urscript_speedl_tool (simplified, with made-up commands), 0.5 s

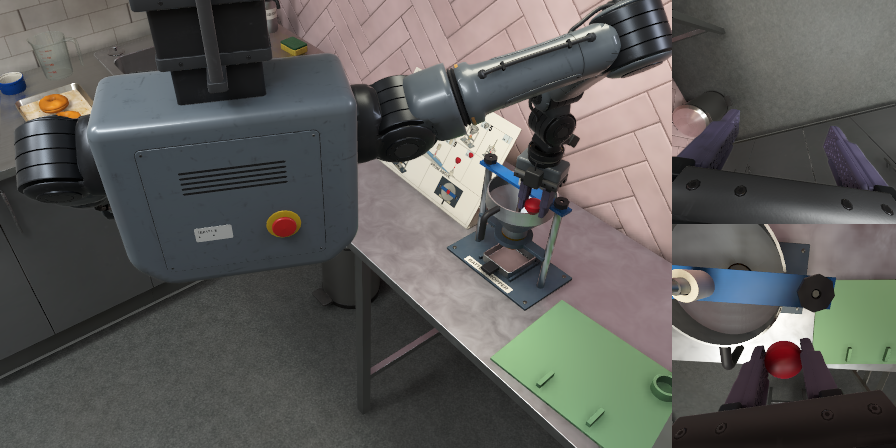R 395 881 1050, 0 100 0, 76 0 -65, 37. L -467 927 1326, 0 100 0, -99 0 -17, 94. Base. Camera 1159, -2 66 75, 100 3 0

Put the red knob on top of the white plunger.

right: speedl(in_tool([0.135, -0.110, -0.108, 0.00, 0.01, -0.01]), a=5)
right: rq_move(255)
left: speedl(in_tool([0.000, 0.000, 0.000, 0.00, 0.00, 0.00]), a=5)
left: rq_move(0)
set_base([0.000, 0.000, 0.000])
